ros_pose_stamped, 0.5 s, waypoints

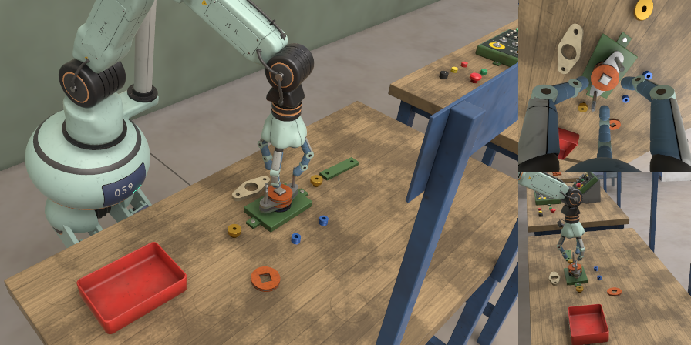R 481 89 108, 0 1 -100, 99 -14 0, 55, tips 0 -35 147, 30 18 146, -31 18 146. Base. Camera 971 -649 791, -47 63 -61, 78 62 5
pose: {position: {x: 0.4807, y: 0.0894, z: 0.1076}, orientation: {x: -0.754, y: -0.657, z: -0.003, w: 0.003}}
gripper: {position: 0.0548}
thumb: {thumb_x: 0.0000, thumb_y: -0.0355, thumb_z: 0.1468}
index: {index_x: 0.0304, index_y: 0.0182, index_z: 0.1463}
middle: {middle_x: -0.0307, middle_y: 0.0176, middle_z: 0.1464}
base: {forward: 0.0000, left: 0.0000, turn_left: 0.000}

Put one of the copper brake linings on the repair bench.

pose: {position: {x: 0.4811, y: 0.0892, z: 0.0617}, orientation: {x: -0.754, y: -0.657, z: -0.005, w: 0.002}}
gripper: {position: 0.0558}
thumb: {thumb_x: 0.0000, thumb_y: -0.0358, thumb_z: 0.1469}
index: {index_x: 0.0307, index_y: 0.0185, index_z: 0.1464}
middle: {middle_x: -0.0310, middle_y: 0.0179, middle_z: 0.1465}
base: {forward: -0.0001, left: 0.0000, turn_left: 0.000}
